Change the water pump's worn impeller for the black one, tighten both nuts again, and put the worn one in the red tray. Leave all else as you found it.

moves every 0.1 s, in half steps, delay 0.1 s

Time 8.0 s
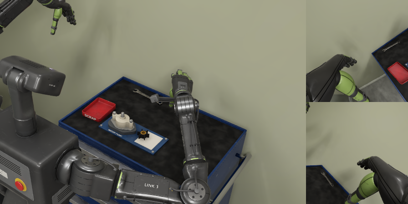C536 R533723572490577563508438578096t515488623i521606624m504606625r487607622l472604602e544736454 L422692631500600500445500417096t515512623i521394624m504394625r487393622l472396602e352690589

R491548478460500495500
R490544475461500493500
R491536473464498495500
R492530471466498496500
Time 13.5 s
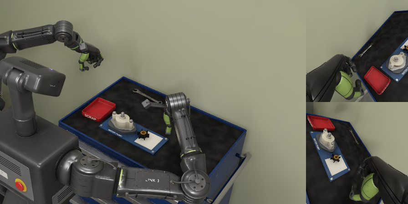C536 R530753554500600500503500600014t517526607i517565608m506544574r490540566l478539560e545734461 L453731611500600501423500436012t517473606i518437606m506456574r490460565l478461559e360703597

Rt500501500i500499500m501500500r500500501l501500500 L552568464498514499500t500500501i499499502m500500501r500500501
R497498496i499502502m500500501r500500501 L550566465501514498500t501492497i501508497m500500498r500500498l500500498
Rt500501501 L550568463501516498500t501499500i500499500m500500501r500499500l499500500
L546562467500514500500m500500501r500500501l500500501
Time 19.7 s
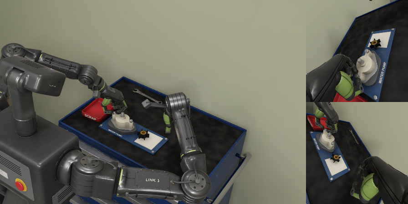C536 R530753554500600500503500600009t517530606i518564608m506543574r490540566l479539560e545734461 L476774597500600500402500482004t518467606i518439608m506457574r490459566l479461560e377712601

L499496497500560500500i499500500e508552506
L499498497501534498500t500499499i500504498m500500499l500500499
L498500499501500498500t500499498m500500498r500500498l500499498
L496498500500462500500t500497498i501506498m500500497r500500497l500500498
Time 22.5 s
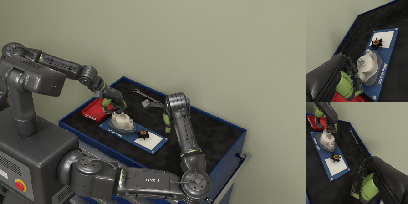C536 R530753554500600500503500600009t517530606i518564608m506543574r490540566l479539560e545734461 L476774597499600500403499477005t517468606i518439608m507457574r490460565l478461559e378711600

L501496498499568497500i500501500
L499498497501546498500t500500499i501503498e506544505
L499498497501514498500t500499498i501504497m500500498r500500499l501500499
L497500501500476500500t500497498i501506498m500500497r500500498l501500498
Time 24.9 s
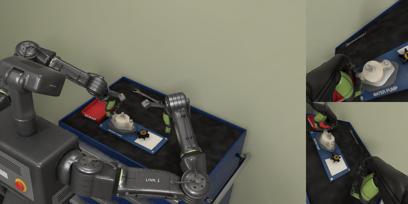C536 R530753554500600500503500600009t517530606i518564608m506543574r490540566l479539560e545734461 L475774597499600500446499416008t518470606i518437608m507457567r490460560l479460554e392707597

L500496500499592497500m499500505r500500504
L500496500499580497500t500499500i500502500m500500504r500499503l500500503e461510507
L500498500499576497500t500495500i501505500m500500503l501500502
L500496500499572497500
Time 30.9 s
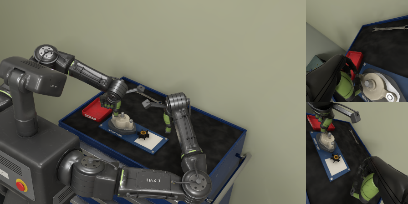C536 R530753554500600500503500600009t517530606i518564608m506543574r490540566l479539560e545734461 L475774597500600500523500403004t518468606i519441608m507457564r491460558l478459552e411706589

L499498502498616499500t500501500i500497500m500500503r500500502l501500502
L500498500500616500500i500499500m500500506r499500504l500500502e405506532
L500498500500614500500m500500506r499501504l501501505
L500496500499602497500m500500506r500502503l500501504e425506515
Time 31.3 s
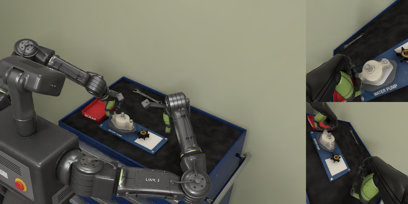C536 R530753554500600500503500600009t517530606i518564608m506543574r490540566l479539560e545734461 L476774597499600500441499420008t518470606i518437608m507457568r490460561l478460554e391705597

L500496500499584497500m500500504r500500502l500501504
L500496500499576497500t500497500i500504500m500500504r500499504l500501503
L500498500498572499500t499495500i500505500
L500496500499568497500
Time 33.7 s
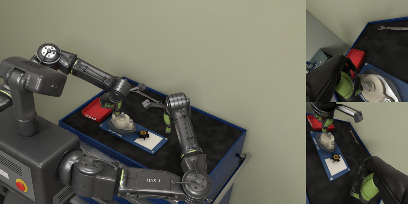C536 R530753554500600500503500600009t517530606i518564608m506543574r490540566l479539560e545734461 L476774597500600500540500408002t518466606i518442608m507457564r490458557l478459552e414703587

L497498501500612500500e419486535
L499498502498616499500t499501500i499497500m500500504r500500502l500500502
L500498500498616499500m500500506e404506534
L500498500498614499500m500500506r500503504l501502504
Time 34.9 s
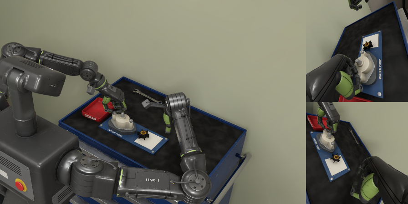C536 R530753554500600500503500600009t517530606i518564608m506543574r490540566l479539560e545734461 L476774597500600500400500506002t517466607i519441608m506457574r490459566l479461559e378711600

L498500499500502500500m500500498r500500498l500500499e501518503
L496500498500466500500t501498498i501505498l500500498e494494499
L494500499500440500500t501496498i501505498m500500497r500500497l500500497
L494498499502430501500m500500497r499500497
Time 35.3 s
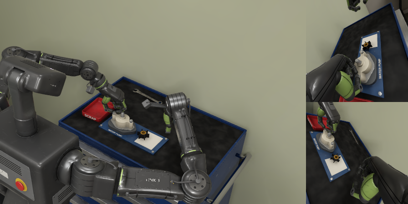C536 R530753554500600500503500600009t517530606i518564608m506543574r490540566l479539560e545734461 L476774598500600499400500498002t517466606i519442608m506457572r491459564l479461558e377716601

L494500499502426501500t501495498i501506497l501499498e522452489
L494500499500422500500i501507497m500500497r500500497l501499498
L494500499500420500500t500494497i501508496m501500497l501499498
L494502499501408503500r500499497l500500498
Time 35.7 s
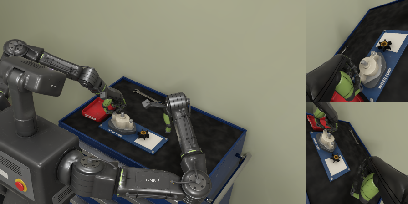C536 R530753554500600500503500600009t517530606i518564608m506543574r490540566l479539560e545734461 L476773597500600499416500445001t518466606i519442608m506457569r490459561l479460555e380707599

L492502498501390503500m500500497l500500498e588482478
L492502498502384501500t500495498m500500497r500499497l500500498e599486470
L492500498502382501500i501507496l500499498e601498464
L492500498501382503500m500499498r500499498e599512461
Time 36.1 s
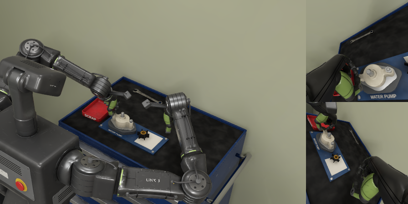C536 R530753554500600500503500600009t517530606i518564608m506543574r490540566l479539560e545734461 L476773597501600500481500402001t518466606i518442608m506457565r490458558l479460553e397704595

L493500496501386503500t500496498i501505497e590520461
L494500495502428501500t500498499i500502499m500499500r499500500
Lt500501500i500499500m500501501r500501501l500501501
Lt500504501i500497500
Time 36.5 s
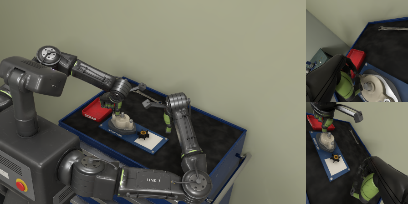C536 R530753554500600500503500600009t517530606i518564608m506543574r490540566l479539560e545734461 L476773597500600500546500411002t518466606i518442608m506456564r490458557l478459552e413706588

Lt500505500i500496500
Lt500502500i499495500m500500501
Lm500500505r500500503l501501503
Lm500500506l501501504
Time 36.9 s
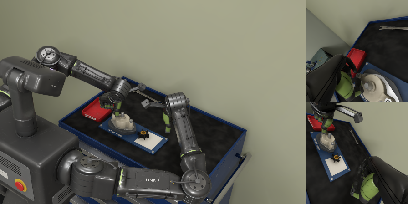C536 R530753554500600500503500600009t517530606i518564608m506543574r490540566l479539560e545734461 L475774597500600500545500411008t518470606i518437608m507457565r490459558l478460553e414707588

L497498501m500500506r500501503l500500503
L497498501498522499500m500500505r500500502l500500502
L496498503498568499500r500500502l500500502
L496496503500602500500r500500502l501501503e425482533
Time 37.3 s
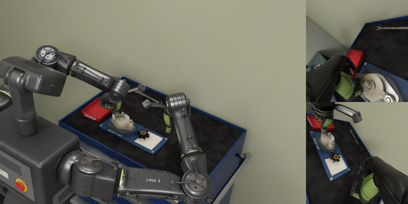C536 R530753554500600500503500600009t517530606i518564608m506543574r490540566l479539560e545734461 L476774597500600499533499406008t518469606i518436608m507457572r490459561l478461557e413706589

L495496502500614500500r500500502l500500502
L497498501498616499500i500501500m500499501r500500502l500500502e404500534
L500500500498616499500r500500502
L500498500499608497500r500500502e417514521
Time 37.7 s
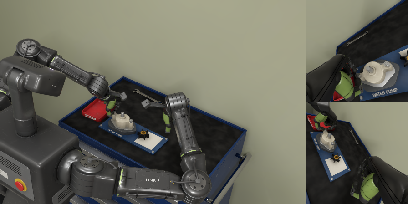C536 R530753554500600500503500600009t517530606i518564608m506543574r490540566l479539560e545734461 L475774597499600499450499414008t518469606i518436608m507457574r490459564l478461559e394704596

L500496500499592497500e438506511
L500496500499580497500
L500496500499574497500t500495501i501505500
L500498500499570497500
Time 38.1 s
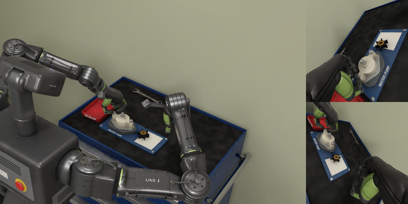C536 R530753554500600500503500600009t517530606i518564608m506543574r490540566l479539560e545734461 L476774597499600500406499465007t518469606i518437608m507456574r490459566l478461560e380707599

L500498500501568498500t500496500
L498498499500566500500t500501500i500501500
L498498499500544500500t500499498i500503498m500500499l501500499
Lm500500498r500500498l501500498
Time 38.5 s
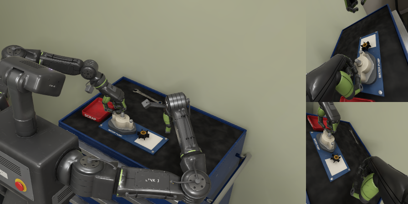C536 R530753554500600500503500600009t517530606i518564608m506543574r490540566l479539560e545734461 L476773598500600500401500512002t518466607i518441608m507456574r490459566l478461560e377715601

L496500498500478500500t500497498i501505498m500500497r500500497e498468495
L496500500500448500500t500495498i501505498m500500497l500500498
L494498499502436501500i501506498m500500497r500500497l500500498
L494500499502430501500t501494497i501507497m500500497l500500498e516468490
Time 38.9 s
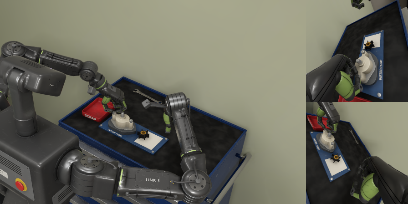C536 R530753554500600500503500600009t517530606i518564608m506543574r490540566l479539560e545734461 L476773598500600500400500491002t517466606i519442608m507456571r490459563l479461557e378710600

L494502499500426500500t501494497m500500497r500500497l500499498
L494502499500422500500t501493497i501508496m500500497l501499498
L494502499499414502500m500500497r499500497l501499498
L494502499501398503500m500500497l500499498e575482480
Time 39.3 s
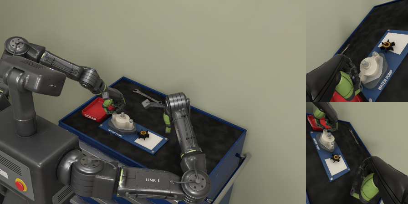C536 R530753554500600500503500600009t517530606i518564608m506543574r490540566l479539560e545734461 L476773597500600499421500439002t518466606i518442608m507456567r491459560l479460555e382704598

L492502498502386501500t501494497m500500497r500499498l500500498
L492502498502382501500r500499498l500500498e601494466
L492502498501382503500i502507496m500499498l500499498e601504462
L493500496501382503500i501507497r500499498e597518460
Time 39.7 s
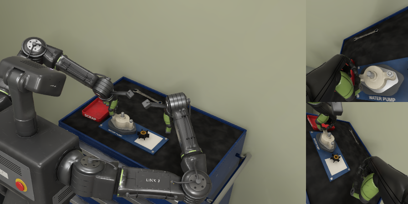C536 R530753554500600500503500600009t517530606i518564608m506543574r490540566l479539560e545734461 L476773597501600500493500400002t518466606i518442608m507456564r490459557l479460552e400700593

L494500495499406502500t500497499i500504499r500499500e573522468
L495500497500452500500t500499500i499500500m500501501r500500501l500501501
L495500497500510500500t500502500i500498500l500501501
L494500499499568502500t500505501i499495500
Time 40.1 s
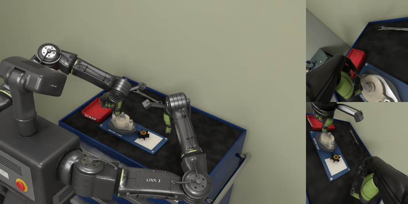C536 R530753554500600500503500600009t517530606i518564608m506543574r490540566l479539560e545734461 L476773597501600500544500410002t518466606i518442608m507456564r490458557l478459552e414703587

L495500502500604500500e427484532
L497498501500616500500t500502500i500496500m500500502r500501501l501500501
L500498500498616499500m500500505r500501504l501502503e406502535
L502498501498618499500m500500506l501501505
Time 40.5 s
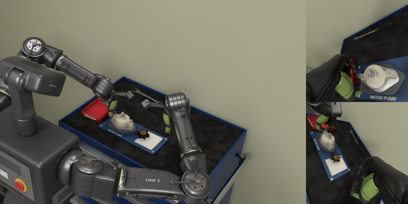C536 R529753554500600500503500600009t517530606i518564608m506543574r490540566l479539560e545734461 L475774597499600500470500405009t518470607i518437608m507456565r490459558l478460553e400701593

L500498500499610497500m500500506e416516524
L500496500499590497500m499500505r500500502l500500503e442508513
L500496500499576497500r500500502
L500496500499572497500t499495500i500505500m500500503r500500504l500500502
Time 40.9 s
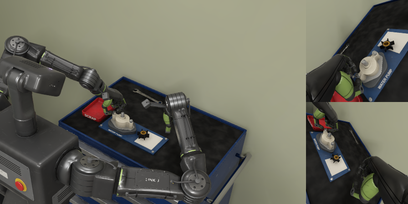C536 R530753554500600500503500600009t517530606i518564608m506543574r490540566l479539560e545734461 L476773597499600500412499452008t518470606i518436608m506456572r490460562l479461558e382703598

L498498499501568498500
L500496500501568498500t500496500i500505500m500500501
L501498498500566500500t500498500e502568514
L498498499498546499500t501499499i501504498m500500499
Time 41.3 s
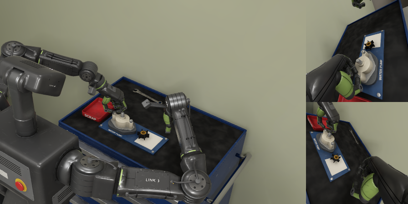C536 R530753554500600500503500600009t517530606i518564608m506543574r490540566l479539560e545734461 L476773598500600500400500501002t517466607i518441608m506457574r490460566l478461559e378710600

Lt501498498m500500498r500500498l500500499
L496500498502484501500t500497498i501505498m500500497r500500497l501500498e497504501
L496500498502452501500t500496498i501506498m500500497l501500497
L496498500502434501500t500495498i501506498m500500497r500500497
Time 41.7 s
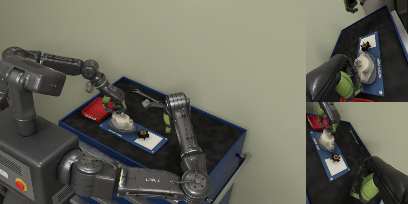C536 R530753554500600500503500600009t517530606i518564608m506543574r490540566l479539560e545734461 L476773598500600500400500504002t517466606i519442608m506457572r490460564l479461558e377717601

L494500499500428500500t501494497i501507497m500500497l500499498e512454490
L494500499500424500500t501493497i501508496m500500497r500500497l500499498
L493500501502422501500m500500497l500500498
L494502499502414501500m500500497r500500497l500499498
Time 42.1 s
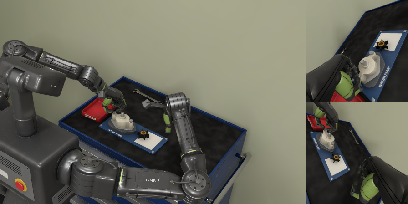C536 R530753554500600500503500600009t517530606i518564608m506543574r490540566l479539560e545734461 L476773597500600499413500452001t517466606i518442608m506456568r490460561l479460555e379708600

L492502498500398500500t501494497i501507496m500500497l500499498e575478480
L492502498500388500500t500495498m500500497r500499498l500499498e593480471
L492502498501384503500t500496498i501506497m500499498r499499498l500499498e602494467
L493500496501382503500m500499498e601508464
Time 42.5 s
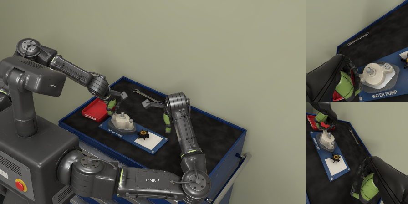C536 R530753554500600500503500600009t517530606i518564608m506543574r490540566l479539560e545734461 L476773597501600500471500404002t518466606i518442608m506456565r491459558l478459553e394704596

L493500496499384502500r499499498e593518463
L493500496499406502500t500498499i500503499r500499500e573520468
L494500495500454500500t500499500i500501500m500501501r501500501
L495500497500510500500t500502500i500498500l500500501
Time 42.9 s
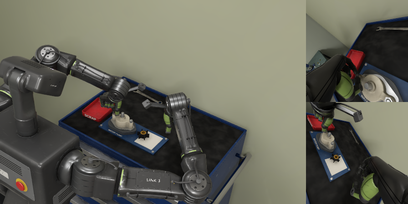C536 R530753554500600500503500600009t517530606i518564608m506543574r490540566l479539560e545734461 L476773597500600500544500410002t518466606i518442608m506455563r490458557l478458552e413706589

L494500499500566500500t500505501i500496500
L495500502500602500500e425484531
L496498503500614500500t500502500i499496500m500500501r500500501l500501501
L499498502498614499500m500500505r500502503l500500501e407500533
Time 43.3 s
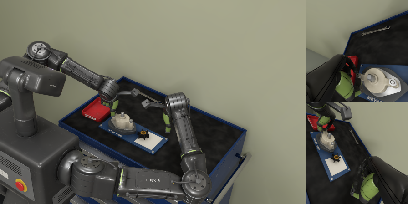C536 R530753554500600500503500600009t517530606i518564608m506543574r490540566l479539560e545734461 L475774597500600500493500400008t518470607i518439608m506456564r491459558l478458552e404704592

L502496501498614499500m500500506r500503503l501502503
L502496501499608497500m500500506r499501505l500501503
L500498500499592497500m500500505r499499504e437510513
L500498500499582497500m500500502r500499504l500500502
